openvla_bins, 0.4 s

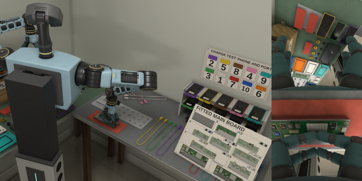R -170 200 1750, -15 89 43, 82 36 -45, 0, tips 19 -6 108, 19 7 108, -19 6 109, -19 -7 109. L -653 -237 1789, -7 84 53, 97 19 -18, 112, tips 19 66 131, 19 -66 131, -19 -66 131, -19 66 131. Base. Camera 1982, 7 -84 -53

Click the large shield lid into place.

128 131 130 128 128 128 0 128 130 127 128 125 126 128 125 126 128 131 125 128 128 128 128 128 128 255 128 128 128 128 128 128 128 128 128 128 128 128 128 128 128
